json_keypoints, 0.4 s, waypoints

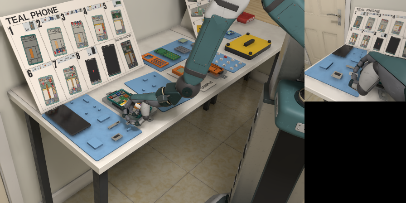R 157 -545 835, 46 -31 -83, -46 -88 7, 0, tips 17 34 107, 19 54 108, 7 44 68. Base. Camera 928 -272 1507, -79 -20 -58, -29 95 7
{"arm": {"points": [101.9, -508.5, 934.8, 161.9, -536.5, 834.1, 152.6, -554.2, 835.5], "thumb": [17.3, 34.4, 106.8], "index": [19.2, 54.4, 107.9], "middle": [6.6, 43.6, 67.8]}, "base": [0.0, 0.0, 0.000]}

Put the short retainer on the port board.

{"arm": {"points": [101.7, -508.3, 957.5, 161.7, -536.2, 856.8, 152.4, -553.9, 858.2], "thumb": [17.4, 36.7, 105.9], "index": [19.7, 51.8, 106.8], "middle": [6.5, 43.6, 68.0]}, "base": [0.3, 0.0, 0.000]}
